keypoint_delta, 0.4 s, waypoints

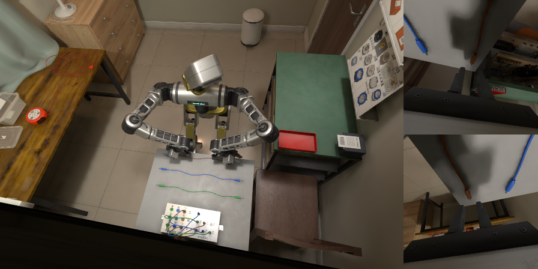R -322 1217 525, -64 77 9, -15 0 -99, 26. L 114 1217 461, 64 76 -10, 15 0 99, 26. Base. Camera 1265, -8 88 46, 100 9 0

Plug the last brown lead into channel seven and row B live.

R499531501 L500532500498501501498501501 B500500500
